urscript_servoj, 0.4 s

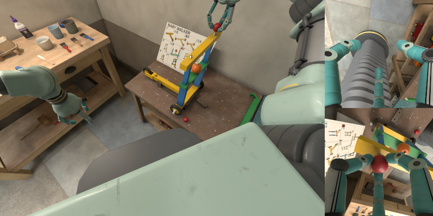R joints 113 52 -101 62 -127 127 29, 552 -473 461, 1 -1 -100, -43 90 -1, 26, tips 0 -20 146, 19 11 146, -19 10 146. L joints 105 41 -125 113 112 -74 -111, 453 217 241, 0 0 -100, 94 -33 0, 70, tips 0 43 147, 37 -21 146, -36 -21 147. Torso joints 479. Base. Camera 90 -26 739, 48 -19 -86, -37 -93 0
servoj([1.9661, 0.9089, -1.7631, 1.0876, -2.2156, 2.2187, 0.5079]) # right
rq_move(208) # right
set_thumb([0.000, -0.020, 0.146]) # right
set_index([0.019, 0.011, 0.146]) # right
set_middle([-0.019, 0.010, 0.146]) # right
servoj([1.8382, 0.7138, -2.1806, 1.9697, 1.9535, -1.2874, -1.9340]) # left
rq_move(130) # left
set_thumb([0.000, 0.043, 0.147]) # left
set_index([0.037, -0.021, 0.146]) # left
set_middle([-0.036, -0.021, 0.147]) # left
set_torso([0.479])
set_base([0.000, 0.000, 0.0000])

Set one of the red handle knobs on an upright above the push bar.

servoj([1.9317, 0.9239, -1.7448, 1.1107, -2.2098, 2.1854, 0.5379]) # right
rq_move(235) # right
set_thumb([0.001, -0.011, 0.142]) # right
set_index([0.010, 0.003, 0.141]) # right
set_middle([-0.011, 0.006, 0.143]) # right
rq_move(129) # left
set_thumb([0.000, 0.044, 0.147]) # left
set_middle([-0.037, -0.021, 0.147]) # left
set_base([0.000, 0.000, -0.0001])
